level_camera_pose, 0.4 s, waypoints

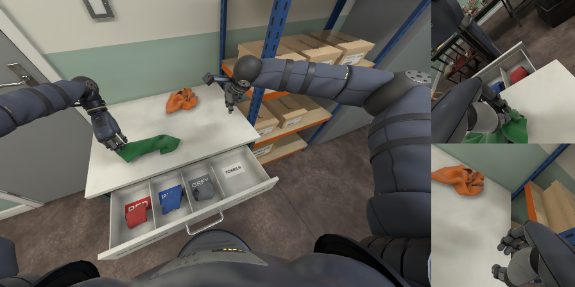R 57 373 480, 0 100 0, -10 0 100, 24, tips 15 27 124, 21 66 125, 4 67 125, -13 67 121, -28 68 110. L -399 458 343, 0 100 0, -48 0 88, 0, tips 14 -42 124, 20 -56 127, 4 -55 125, -12 -48 122, -27 -50 109. Base. Head -5 52. Camera 1355, 0 79 62, 100 0 0
R514593370500600500490500600024t500500500i500500500m500500500r500500500l500500500 L400615336500600500452500588000t500500500i500500500m500500500r500500500l500500500 B500500500 E500500

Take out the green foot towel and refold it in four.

Rl500499500 L392622332500600500452500588000t505465480i498524489m501509496
